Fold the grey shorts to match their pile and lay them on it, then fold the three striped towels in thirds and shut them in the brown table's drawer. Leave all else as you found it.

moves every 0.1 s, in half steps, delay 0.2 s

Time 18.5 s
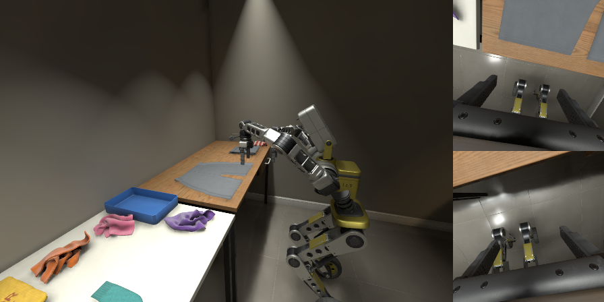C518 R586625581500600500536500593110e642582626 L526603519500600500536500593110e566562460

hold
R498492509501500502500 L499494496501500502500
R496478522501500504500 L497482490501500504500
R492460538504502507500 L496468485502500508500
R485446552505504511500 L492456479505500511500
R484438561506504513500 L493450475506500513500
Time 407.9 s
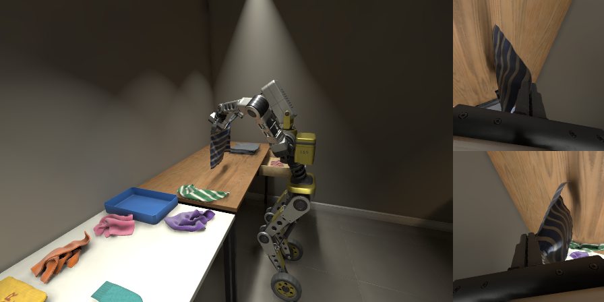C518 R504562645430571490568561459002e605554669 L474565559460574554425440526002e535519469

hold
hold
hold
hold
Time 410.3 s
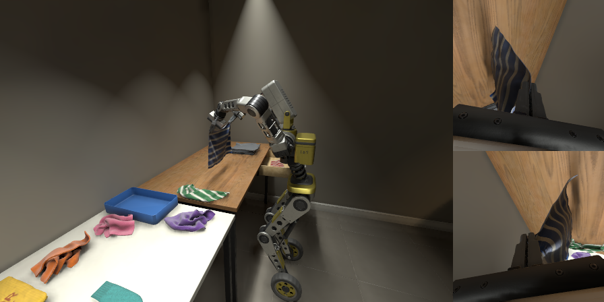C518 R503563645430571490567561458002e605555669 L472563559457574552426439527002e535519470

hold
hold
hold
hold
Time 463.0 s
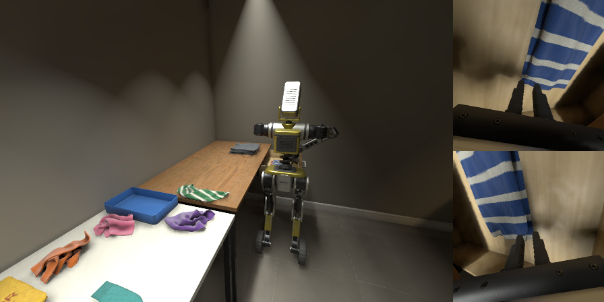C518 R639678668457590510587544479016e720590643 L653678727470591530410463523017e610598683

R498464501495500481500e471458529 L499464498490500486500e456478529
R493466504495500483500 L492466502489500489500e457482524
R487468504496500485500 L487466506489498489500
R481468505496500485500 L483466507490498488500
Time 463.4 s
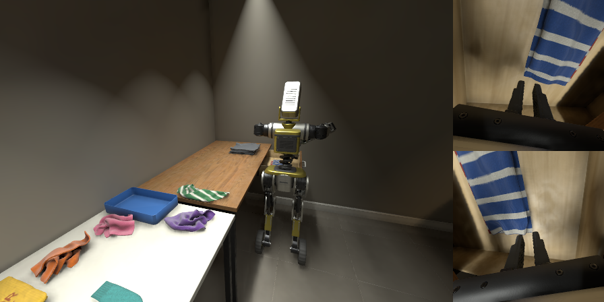C518 R640669668474596506594527477016e714579649 L654669727484596524405478524017e598589693

R475468509498500484500 L477468506491500490500
R474470509498500484500 L474470509491500490500
R475476509496500487500 L475476509492500492500
R481482507497500490500 L481484507494498493500
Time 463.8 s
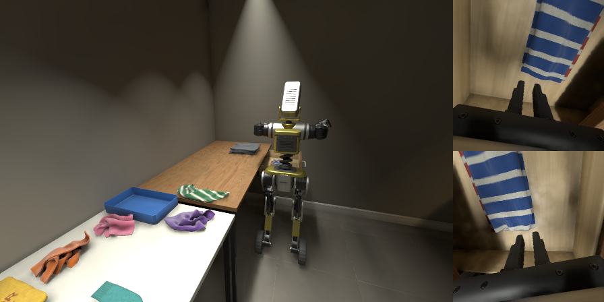C518 R636662669484599504596516477016e707575654 L651662728491598518404487524017e590585697

R490492503 L491492505
R496498501
hold
hold
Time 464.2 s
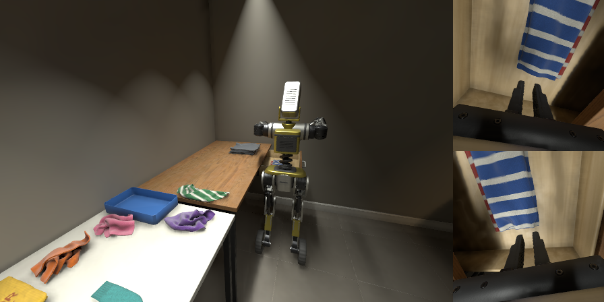C518 R632658670492600502597508477016e700572657 L646658730496599513403493524017e584583700

R502480499499506498517 L492480494498508499523
R504454499499512496500 L487458489496514499500
R504428499498516494500 L481432484493522498500
R508414498496522495500 L476416480493528498500
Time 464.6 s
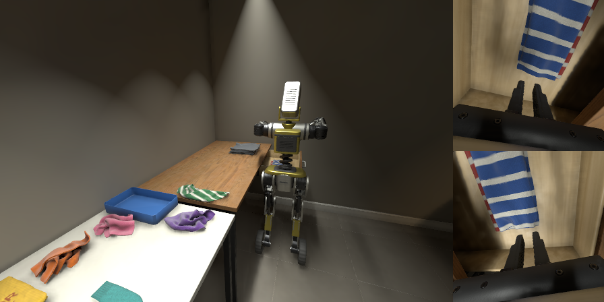C518 R632657670492600502596508475024e700571657 L646657729496599513404493526017e582582700

R508414500496524495500 L469412479493530498500
R506424500496524495500e500446485 L467422480491530496500
R506442500496524495500e497458488 L468440482493530496500
R505460503497526497500 L467454484495532497500
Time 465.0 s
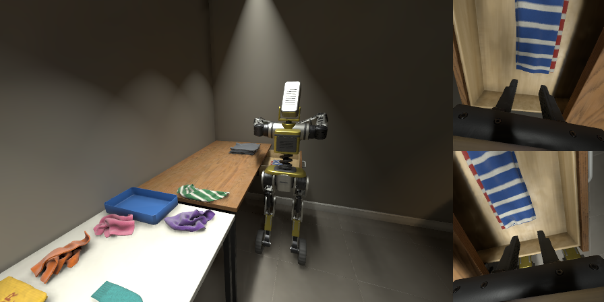C518 R634637670497600501591503458033e702557654 L640638725501600508412497547040e569571702

R505472505496528501500 L463462485499532496500
R504478505497530505500 L461466488500534494500
R502480506497532505500 L459472488500534494500
R504482507495532505500 L459472488502534493500
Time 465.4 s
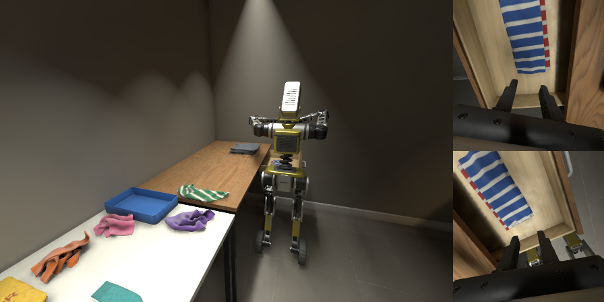C518 R635629671497600499580501440033e703553652 L632628721506600505426501567040e557568701

R505484509496532507500 L458474489502534493500
R503484512498532507500 L454476490502534493500
R504484513498532507500 L452476491502534493500
R504486513497532505500 L450478491500534494500
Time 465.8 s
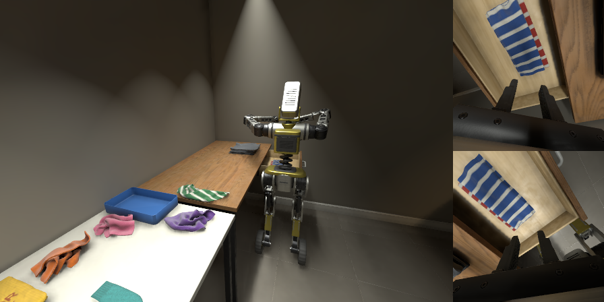C518 R636625672492600498563503422033e706553650 L623622719512599504446503584040e544567699

R506488515497532505500 L448478494500534494500
R507488517498532507500 L446480494502534493500e443498472
R505490517498532507500 L445482495502534493500
R505490519497532505500e508490492 L443484495502534493500
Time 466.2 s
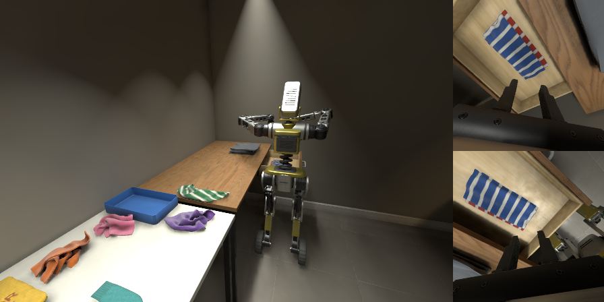C518 R637622676487599498542504409033e709552648 L611617717518598501470504595040e531567693

R506492521495532505500 L439488496502536493500
R506494521496532507500 L437488497500536494500
R508496523498532507500 L437490497500534494500
R508494523497532505500 L435492497502534493500
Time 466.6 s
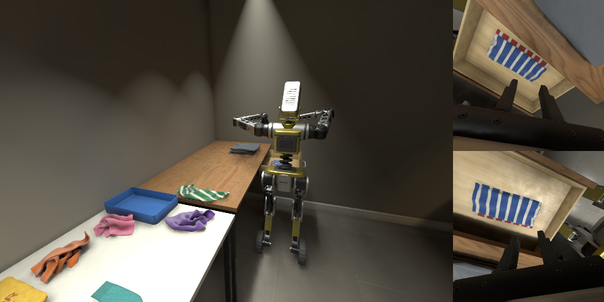C518 R638620680482598499518503402033e710551646 L598613716524597498497503600040e519569686

R507496525497532505500 L432494500502534493500
R507498525498530507500 L432494502503534495500
R506500521497524505500 L444496501503528495500
R504498515499518502500 L459500501501520496500
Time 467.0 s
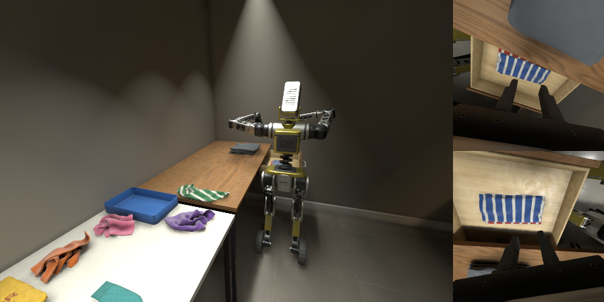C518 R639619684478598502497501400033e711551646 L585612716527596493519502598040e512571680

R500500508501510502500 L477500500499510498500
R501500504
hold
hold
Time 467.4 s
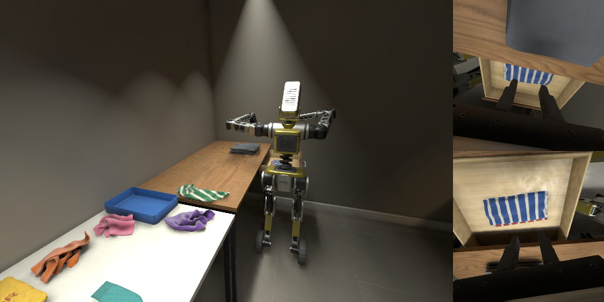C518 R640618688476597504482500402033e712552645 L576611716529595489534500594040e507573675

B499500500
B492500502
B479500506
B465500510
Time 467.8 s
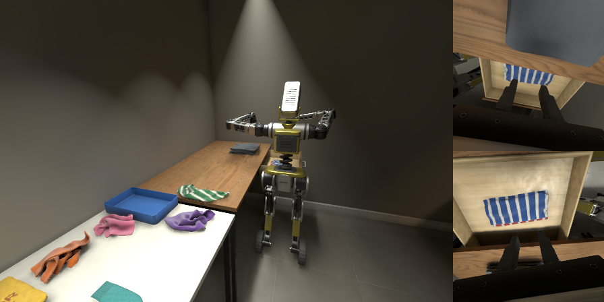C518 R640619688476597504482500402033e712552645 L576611716529595489534500594040e507573675

B453499513
B445499516
B441499517
L500500500 B442499517
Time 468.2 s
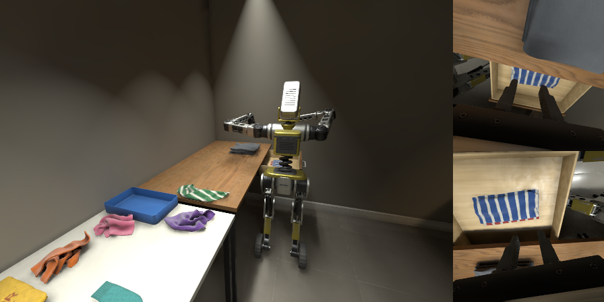C518 R632619673476597503486500401033e704552630 L567611699529595490531500595040e498573652

B446499515
B454500513
B465500510
B478500507
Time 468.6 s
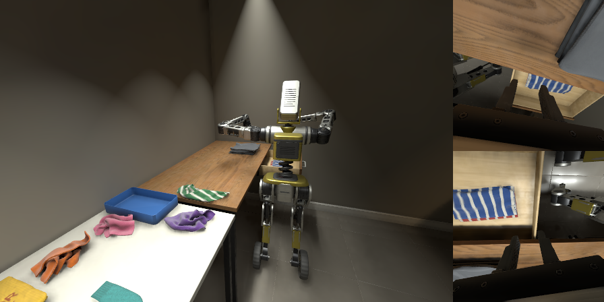C518 R621618652476597503490500400033e696552616 L555611676530595492527500596040e490573629

hold
B499500504
B501500510
B499500518
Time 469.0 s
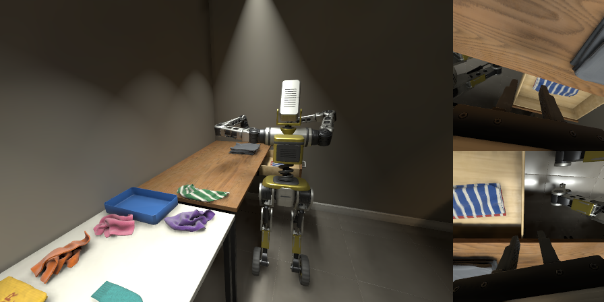C518 R616618642476597502492500400033e692552608 L550611664530595493524500597040e485573616

B497500525
L498500499 B496500532
B496500538
R498500501 B495500544
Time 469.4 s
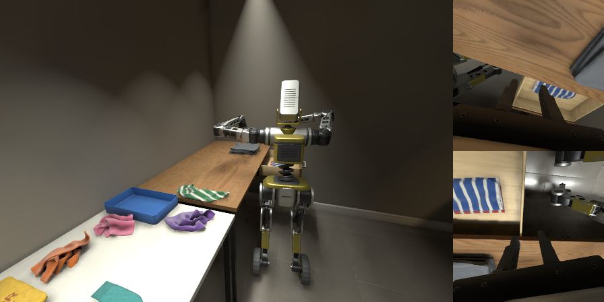C518 R612619643475597501497500400033e689552612 L544611662530595494520500598040e482573611

B494499550
B494499556
B494500561
B494500565
